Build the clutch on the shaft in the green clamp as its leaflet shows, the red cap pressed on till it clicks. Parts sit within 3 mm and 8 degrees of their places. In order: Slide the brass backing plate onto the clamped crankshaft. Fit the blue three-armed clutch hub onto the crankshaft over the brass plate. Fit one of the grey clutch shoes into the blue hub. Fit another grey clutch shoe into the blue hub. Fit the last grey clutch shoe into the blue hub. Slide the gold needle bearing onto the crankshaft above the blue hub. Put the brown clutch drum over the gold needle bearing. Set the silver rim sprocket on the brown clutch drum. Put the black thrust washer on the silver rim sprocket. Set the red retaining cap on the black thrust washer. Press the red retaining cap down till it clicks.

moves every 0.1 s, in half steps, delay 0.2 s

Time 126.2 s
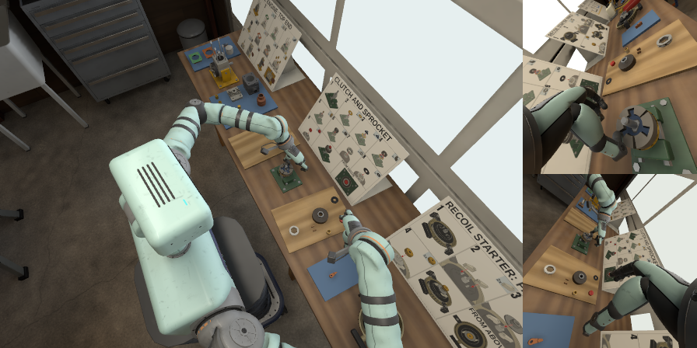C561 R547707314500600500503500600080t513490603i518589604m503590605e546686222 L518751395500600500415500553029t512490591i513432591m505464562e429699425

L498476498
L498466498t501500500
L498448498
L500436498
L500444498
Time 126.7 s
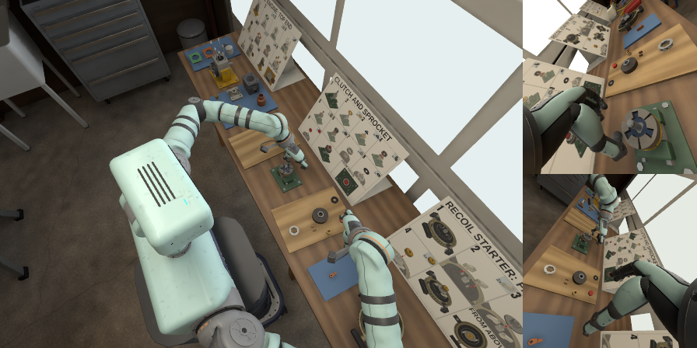C561 R547707314500600500503500600080t513490603i518589604m503590605e546686222 L518745395500600500415500553029t512490591i513432591m505464562e429695426

L500462498
L498480498
L498492498
hold
hold
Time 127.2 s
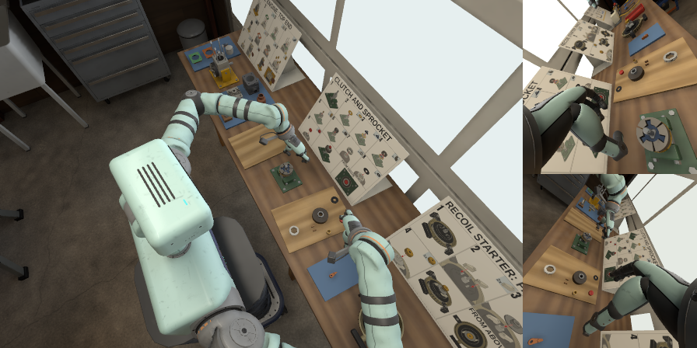C561 R547707314500600500503500600080t513490603i518589604m503590605e546686222 L518735395500600500415500553029t513490591i513432591m505464562e429690427

Li500499502m500500501
Lt501503506i501494508m499499510
Lt502510512i502487513m499491527
Lt499517512i505482510m499467539
Lt499517506i505489505m501450532
Lt500511501m501461516
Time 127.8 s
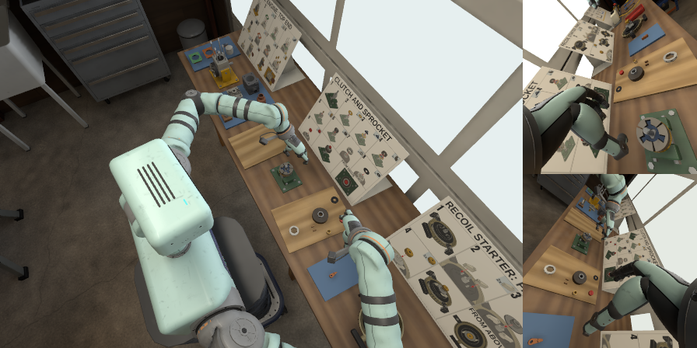C561 R547707314500600500503500600080t513490603i518589604m503590605e546686222 L518735395500600500415500553050t514499602i515417604m504456589e429691427

Lt500504499i503498500m501477502
Lt499502500m500489500
Lt499501500m500493500
hold
hold
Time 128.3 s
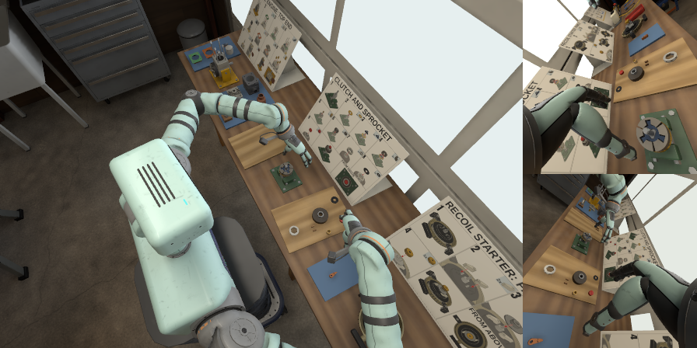C561 R547707314500600500503500600080t513490603i518589604m503590605e546686222 L518735395500600500415500553080t513510603i520411604m505412605e429691427

hold
R503496487 L502496489502496500500t500495501i500509501m500506500
R511496473 L508496478502490500500t500489501i500514501m500511500
R521498451 L516498458500482498500t500489501i500514501m500512500
R530496428 L524498440500474498500t500488500i500512500m500512500
R537496413 L528500429502468498500t500489500i500512500m500512500
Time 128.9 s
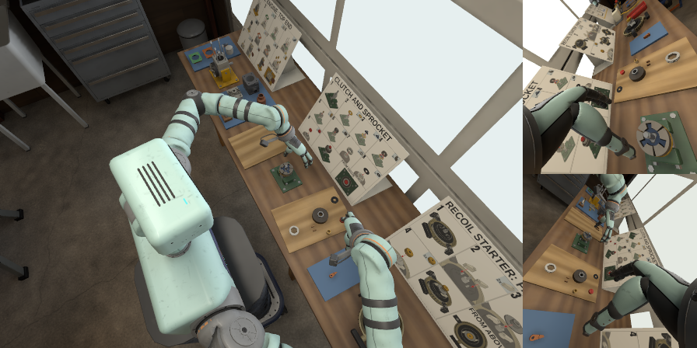C561 R549707311500600500503500600080t513490603i518589604m503590605e544686216 L519735392500600500413500549070t513503605i520422605m505418605e432691427

R542496406 L531500422502464498500t500488500i500511500m500512500
R544496405 L533500420500462498500t500488500i500511500m500512500
R542496408e458488445 L533500422500462498500t500489500i500505500m500511500
R540496414 L531498424500464498500t500492500i500504500m500505500
R534496426 L531498424499464496500t500497500m500504500e582532451
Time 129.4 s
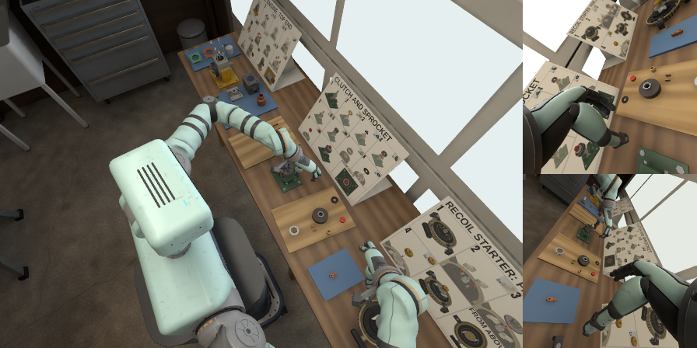C561 R561706284500600501503499600080t513490603i518589604m503590605e532682197 L529736369501600501401501515033t513485605i520440606m505438605e449697421

R524498446 L531500422499462496500t500501500m500501500
R514498467 L531500422499462496500t500495499i500504499m500504499
R505496485 L531500424499464496500t500498500i500501500m500501500
L530506425499464496500
L528526427500466498500m500499500
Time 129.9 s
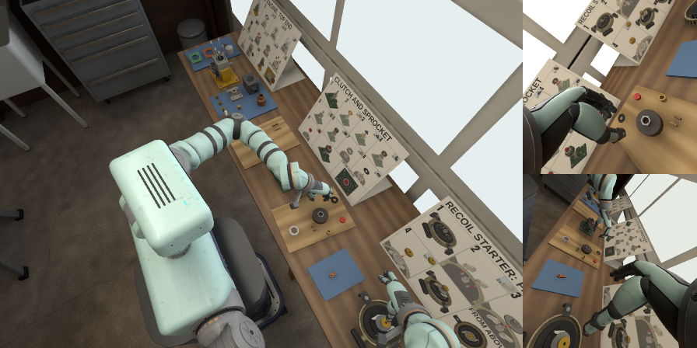C561 R567706271500600500503500600080t513490603i518589604m503590605e526679191 L538736350503600502401504484025t513480604i520443605m505442605e472704404

L525546434500468498500i500499500
L517566454499476496500
L509574474497486496500
L502560491498494498500
L498538500
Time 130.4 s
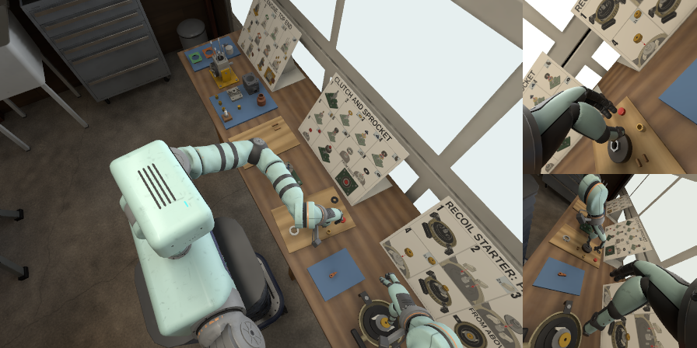C561 R567706271500600500503500600080t513490603i518589604m503590605e527679191 L545749333505600503409505458025t513480605i520441605m505442605e481712385

L496516501
L496502501500500500500
hold
hold
hold
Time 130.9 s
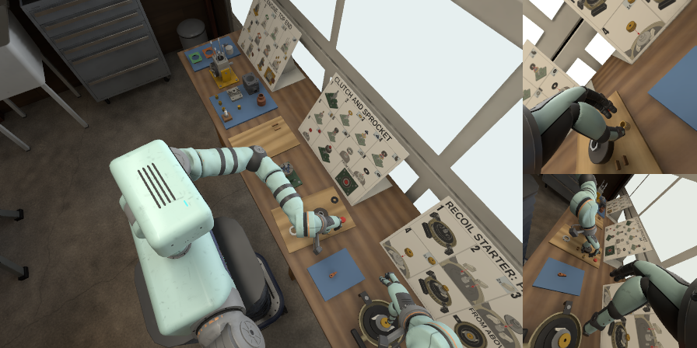C561 R567706271500600500503500600080t513490603i518589604m503590605e527679191 L545756332505600503410505456025t513480605i520441605m505442605e480714384

hold
R495496503 L496498503
R495494503 L495498503
L496496503
R496496501
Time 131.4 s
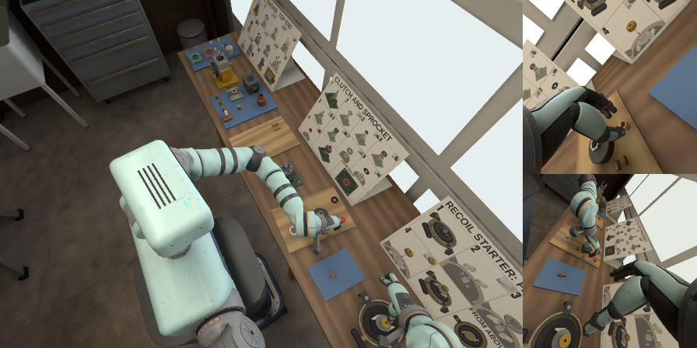C561 R567706271500600500503500600080t513490603i518589604m503590605e527679191 L545756333505600502410505456025t513480605i520441605m505442605e480714384

hold
hold
L496504501
L496512501e500498500
R496496501 L496518501
L496520501
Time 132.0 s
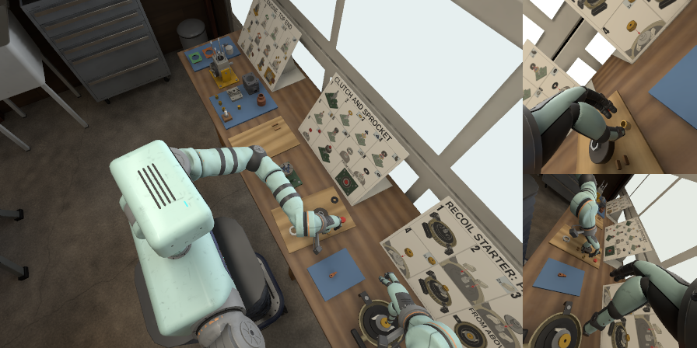C561 R567706271500600500503500600080t513490603i518589604m503590605e527679191 L545758333505600503410505456025t513480605i520441605m505442605e480714384

L496520501
L498514500
hold
hold
Lt500496500i500503500m500502500
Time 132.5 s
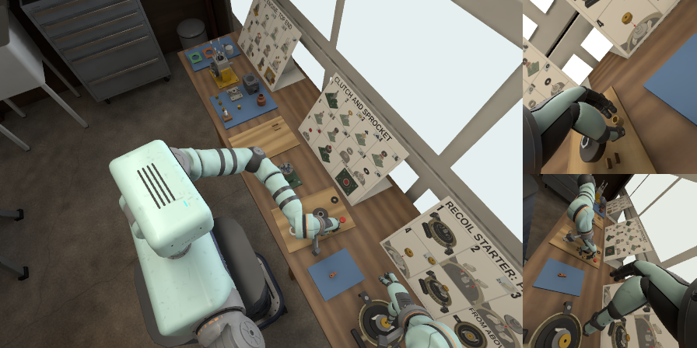C561 R567706271500600500503500600080t513490603i518589604m503590605e526679191 L545762333504600502410505456025t513480605i520441605m505442605e479716384

Lt500494500i500505500m500504500
Li500505500m500504500
Lt500495500i500505500m500504500
Lt500495500i500505500m500504500
Lt500495500i500505500m500504500
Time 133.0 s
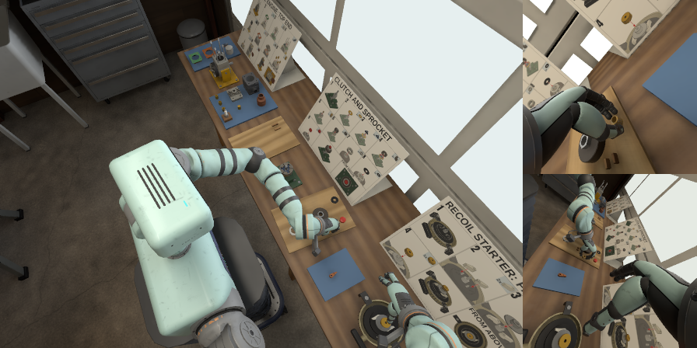C561 R567706271500600500503500600080t513490603i518589604m503590605e526679191 L545762333505600502410505456016t513475605i520446605m505445605e479716384

Lt500495500i500506500m500504500
Lt500500499i500500499m500505500
Lt500495498i500503499m500501499
Lt501488496i499505498m500503498
Lt502483494i499508497m500504497
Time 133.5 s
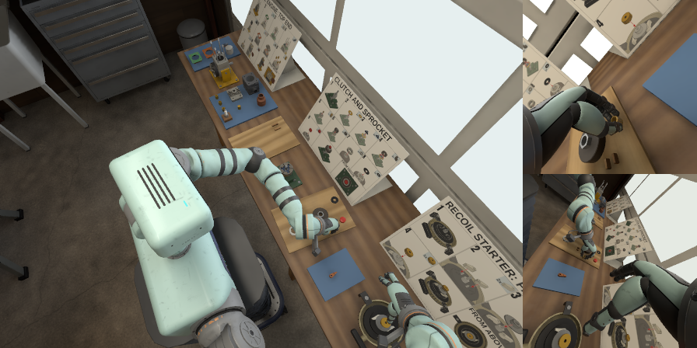C561 R567706271500600500503500600080t513490603i518589604m503590605e526679191 L545762333505600502410505456010t513472605i520450605m505450606e479716384

Lt502487496i499506498m500504498
Lt501489497i498507498m500505498
L498484500i498506498
L498470500
L496466501t502488496
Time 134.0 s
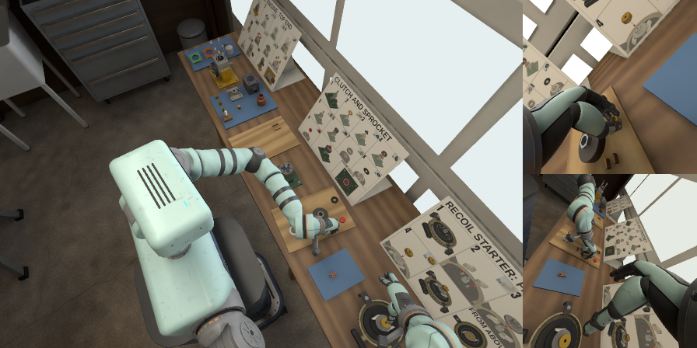C561 R567706271500600500503500600080t513490603i518589604m503590605e526679191 L545762333505600503410505456007t513470604i520451605m505449605e480716384

L496468501m500506498
L496478501
Lt502487495m500506497
Li499507498
hold
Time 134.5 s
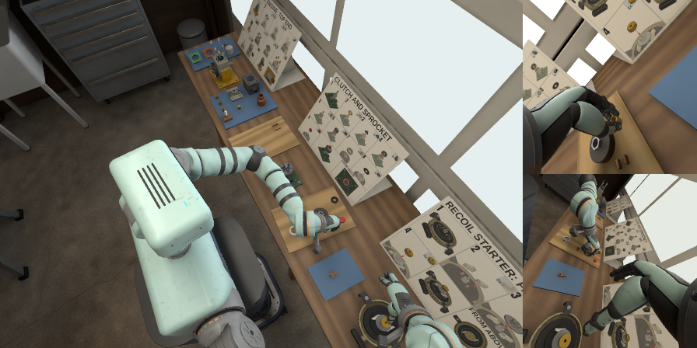C561 R567706271500600500503500600080t513490603i518589604m503590605e526679191 L545755333505600502410505456007t512470605i520451605m505449605e480714385

L498498500t502486495m499507497
Li498508497
L496490501
L496476503t503486495
L493456507500502500500t503485495e507480513
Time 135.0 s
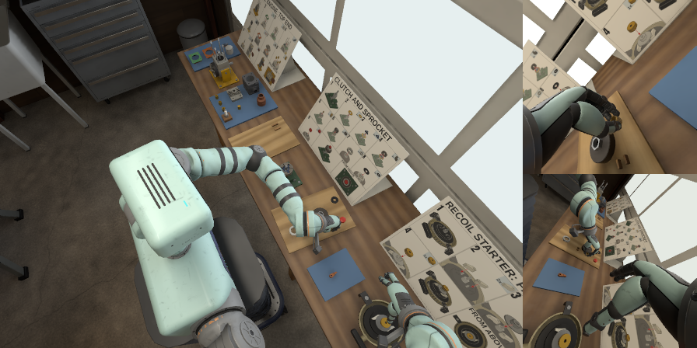C561 R567706271500600500503500600080t513490603i518589604m503590605e526679191 L545755333505600503410505456006t513469604i521451605m505449605e480714385

L487432517500504500500m500507497e505470525
L477422535500508500500t502485494i498508497
L463430559498514500500
L451450579498520500500
L443472589498522500500
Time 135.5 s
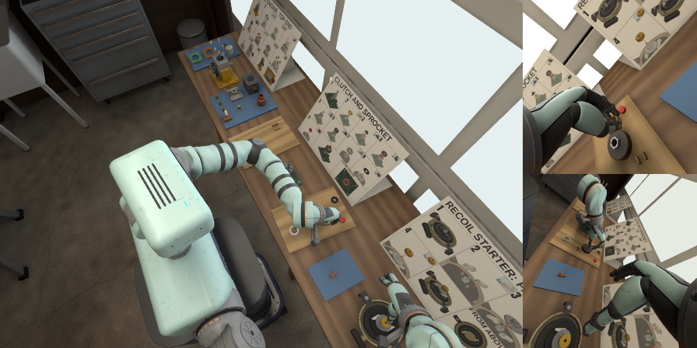C561 R567706271500600500503500600080t513490603i518589604m503590605e527679191 L541740338505600502408505461006t513469604i521451605m505449605e478707395

L440488594498522502500
L440496596498522502500
L442500594498522502500
L442498594498524500500
L442498594498524500500
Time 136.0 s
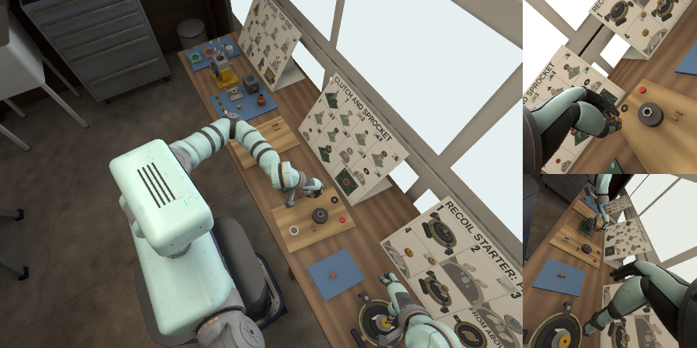C561 R567706271500600500503500600080t513490603i518589604m503590605e526679191 L527736363504600499402504481006t513469604i521451605m505449605e452703418

L442498594498522500500
L444498587498520500500
L452500575498520500500
L465508556498514500500
L482516530500508500500
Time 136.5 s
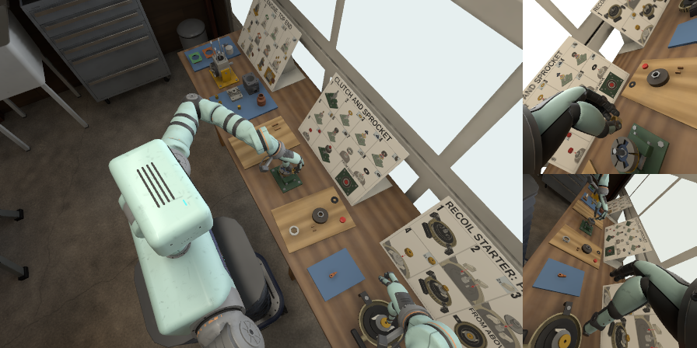C561 R567706271500600500503500600080t513490603i518589604m503590605e526679191 L511736389504600496400504503006t513469604i521451605m505449605e421690428

L492516512
L496508503
hold
hold
hold
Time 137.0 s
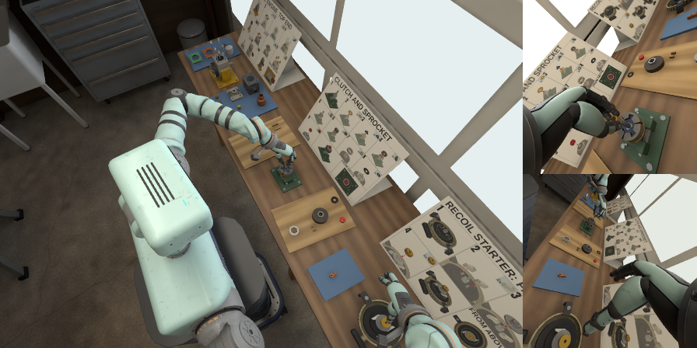C561 R567706271500600500503500600080t513490603i518589604m503590605e527679191 L508739394503600496400504507006t513469604i521451605m505449605e416688428

hold
L500498498
L499498496
L499498496
hold
hold
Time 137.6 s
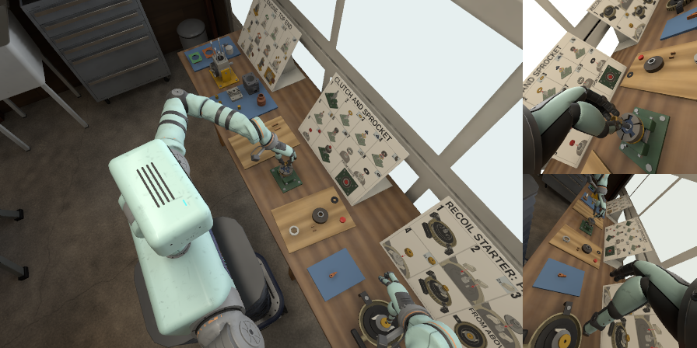C561 R567706271500600500503500600080t513490603i518589604m503590605e527679191 L508739393503600496400504507006t513469604i521451605m505449605e417689428

hold
L498498498500500502500
L498498498502500502500
L498500500504500501500
L498502498503500504500t502486495i497509497
L498506498
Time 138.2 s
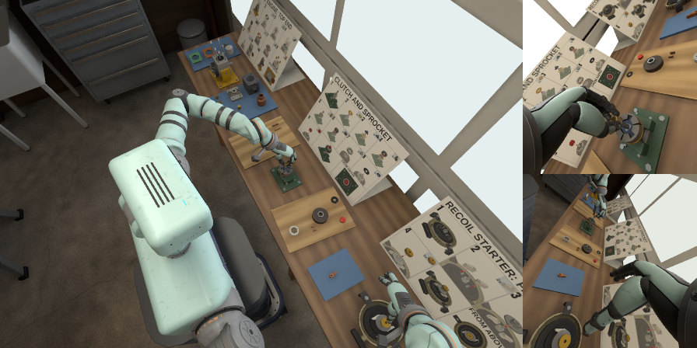C561 R567706271500600500503500600080t513490603i518589604m503590605e527679191 L508740393502600497400502507006t513469604i521451605m505449605e417689428

L498510500
L498516500
L496522499
L496522499
L498520500
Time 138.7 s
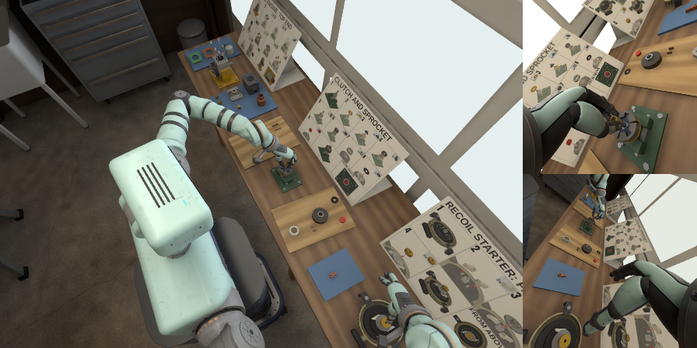C561 R567706271500600500503500600080t513490603i518589604m503590605e527679191 L508744393501600498400501507007t513469604i519451606m505449605e418692427

L496512499
L496502499
hold
hold
Lt501493498i500505498m500504498
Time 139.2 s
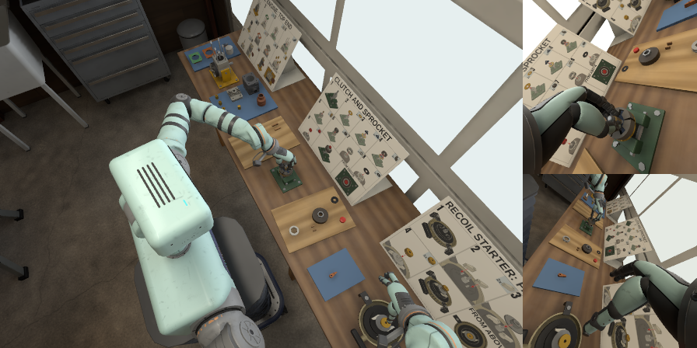C561 R567706271500600500503500600080t513490603i518589604m503590605e526679191 L508747393501600498400501507007t513469604i519451606m505449605e418693427

Lt500501500i500501500m500501500
Li500499500m500499500
Lt500501500i499498500m500498500
Lt500502500i499498500m500498500
Lt500503500i499497500m500497500
Lt500506500i500494499m500494500
Li501494499m501493500
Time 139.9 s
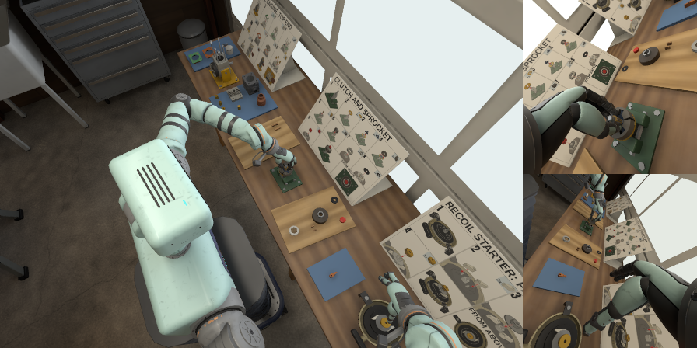C561 R567706271500600500503500600080t513490603i518589604m503590605e526679191 L508747393501600498400501507012t513472604i519448606m505446605e418693427

Lt500504500i501497499m501497500
Li501500500m501501500
L500492500m500503500
L498480500
L501464496
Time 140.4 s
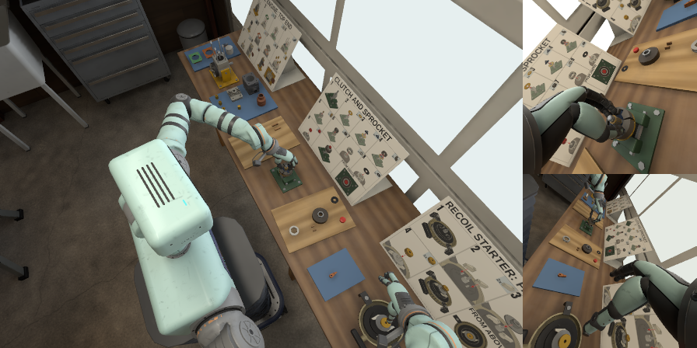C561 R567706271500600500503500600080t513490603i518589604m503590605e527679191 L508747393501600497400501507022t512477604i520443605m506442605e418693427

L505450487502502500500
L517452472502508500500t500506500i500494500m500494500
L533472450500512500500t500512500i500489500m500489500
L546490434500514500500t500517500i500484500m500484500
L552496424502516500500t500519500i500482500m500483500
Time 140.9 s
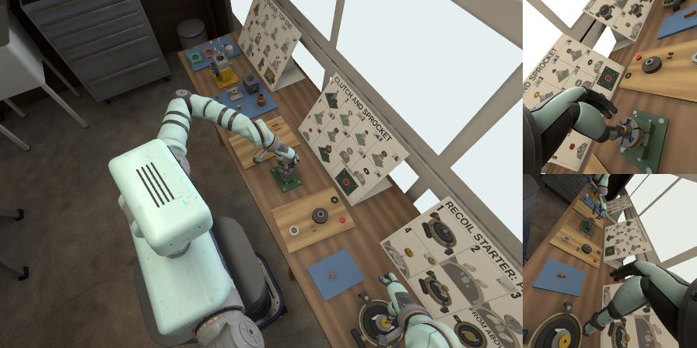C561 R567706271500600500503500600080t513490603i518589604m503590605e527679191 L511737389501600498401501511027t512480604i520441605m505440605e425691428

L555496419502518498500t500515500i500486500m500486500
L555496419500520498500
L553500420500518500500
L553506420502518500500
L550520424502518498500
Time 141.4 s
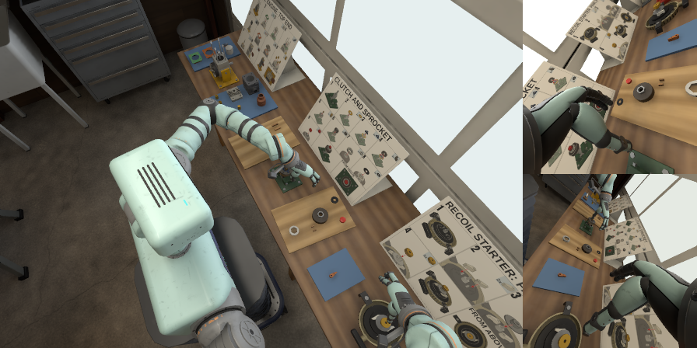C561 R567706271500600500503500600080t513490603i518589604m503590605e527679191 L526737367501600499404501527069t512502605i520420605m505420605e449699421

L544542434500514498500
L533560450500510498500
L519570472500508498500
L507562486
L500542498
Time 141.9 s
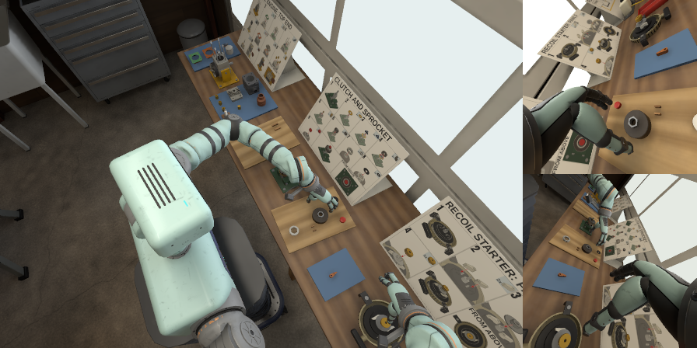C561 R567706271500600500503500600080t513490603i518589604m503590605e526679191 L539750349501600500409501540070t512502605i520420605m505419605e463709409

L496522501
hold
hold
hold
hold
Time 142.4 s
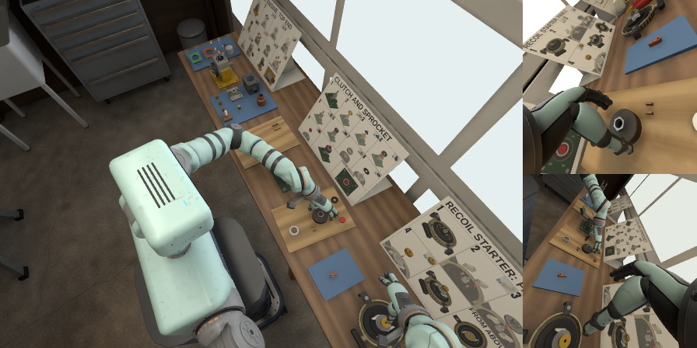C561 R567706271500600500503500600080t513490603i518589604m503590605e526679191 L539757348501600500409501541070t512502605i520420605m505419605e462713407

hold
L499496504
hold
hold
L496498501
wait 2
L498504502
L498512502
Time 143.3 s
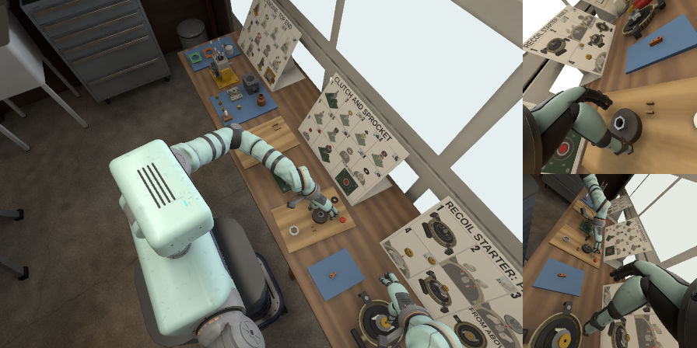C561 R567706271500600500503500600080t513490603i518589604m503590605e526679191 L539757349501600500409501541070t512502605i520420605m505419605e462712407

L496518501
L496520501
L498520500
L498516500
hold
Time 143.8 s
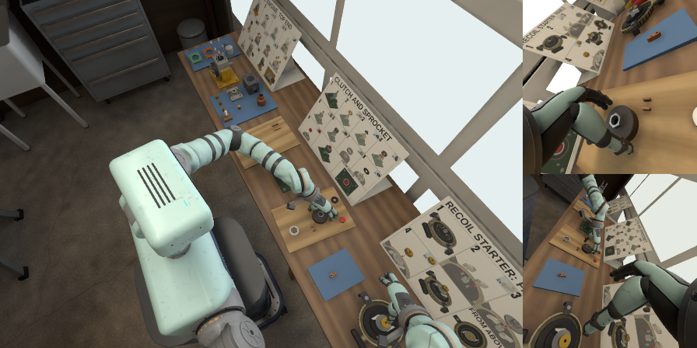C561 R567706271500600500503500600080t513490603i518589604m503590605e526679191 L539762349501600500409501541070t512502605i520420605m505419605e461715406

hold
Lt500498500i500503500m500503500
Lt500496500i500505500m500505500
Lt500496500m500505500
Lt500496500i500505500m500505500
Lt500496500i500505500m500505500
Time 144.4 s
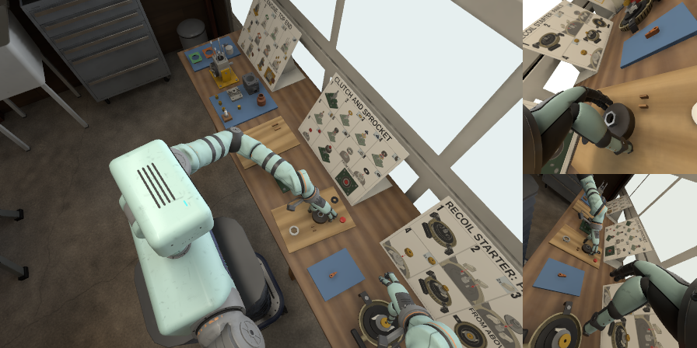C561 R567706271500600500503500600080t513490603i518589604m503590605e526679191 L539763349501600500409501541064t512500605i520423605m505423605e460716406

Lt500496500i500505500m500505500
Lt500496500i499500500m500505500
L496498501i500501500m500501500
Lt501489500i499505500m500504499
Lt501481499i499510500m500508499
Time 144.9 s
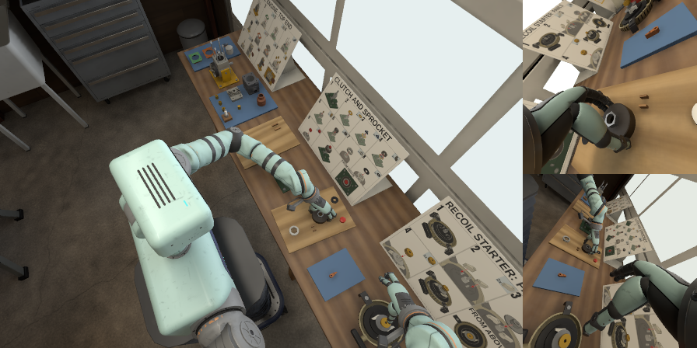C561 R567706271500600500503500600080t513490603i518589604m503590605e526679191 L539763349501600500409501541056t512496605i520427605m505428605e460716406

L498496500t501479498i499511499m500510498
L498484500t501479498i499512499m500511498
L498470500t501479498
L498464500
L496466501
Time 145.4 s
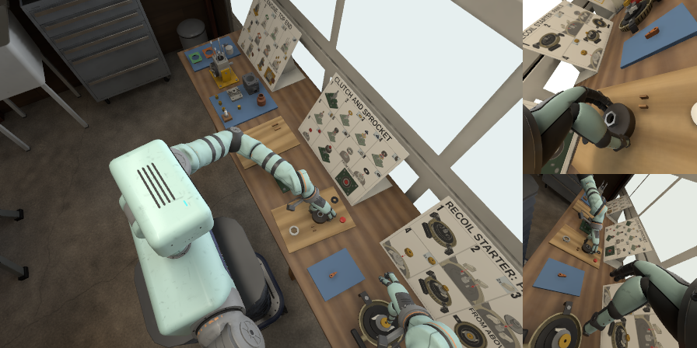C561 R567706271500600500503500600080t513490603i518589604m503590605e526679191 L539761349501600500409501541053t513495605i520428605m505428605e461714406

L496478501
hold
L498496500
hold
hold
hold
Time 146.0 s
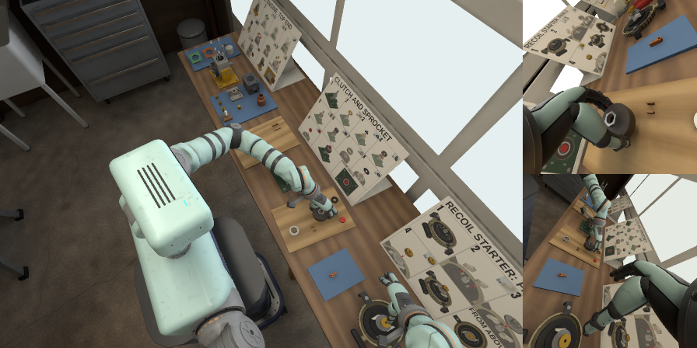C561 R567706271500600500503500600080t513490603i518589604m503590605e526679191 L539756349501600500409501541053t513495605i520428605m505429605e462712407

L496484501
L496468503
L492444510
L482426522
L468426543
L454436565
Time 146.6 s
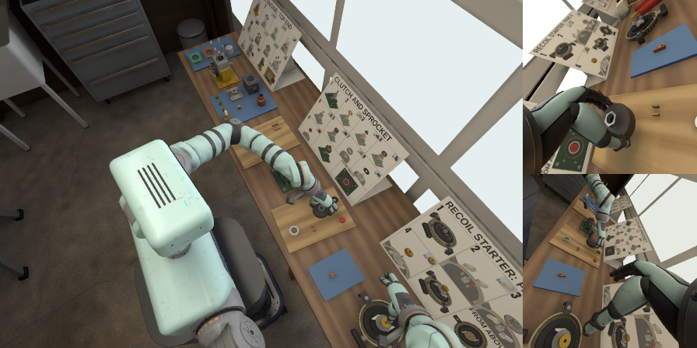C561 R567706271500600500503500600080t513490603i518589604m503590605e526679191 L538745351501600500409501540053t513495605i520428605m505429605e461706411

L445458579
L438480586
L436492589
L438498588
L438498588500500502500
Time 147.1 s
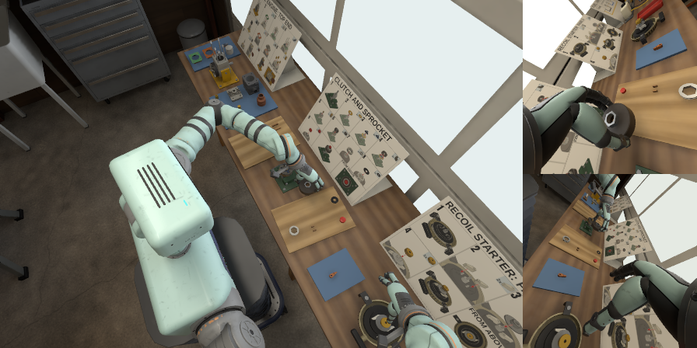C561 R567706271500600500503500600080t513490603i518589604m503590605e526679191 L524736372502600500409502541053t513495605i520428605m505429605e441695424

L442500585
L451514569
L462526553t500479498i500511500
L477530529
L492526510
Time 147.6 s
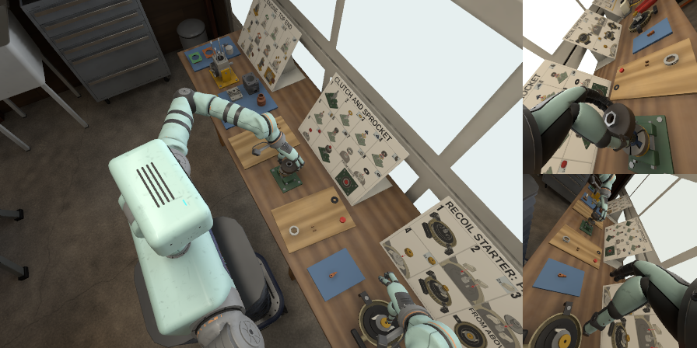C561 R567706271500600500503500600080t513490603i518589604m503590605e526679191 L510739392501600499409501541053t512495605i520428605m505429605e421688428

L498514500
hold
hold
hold
hold
hold
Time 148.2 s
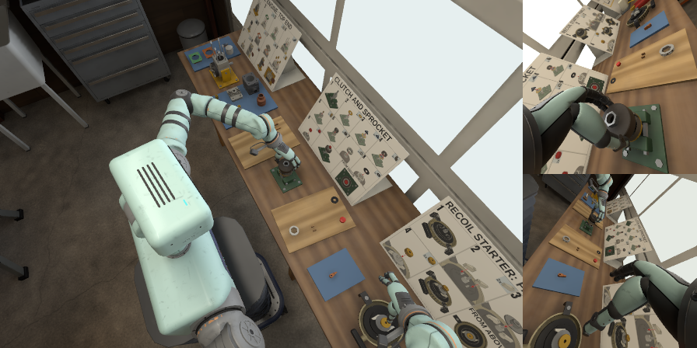C561 R567706271500600500503500600080t513490603i518589604m503590605e527679191 L509743394501600500409501541053t512495605i521429606m506429605e420689428

L500498498
hold
Lt502478498i499511499
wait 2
L498498498498500500500
L498500498496500501500
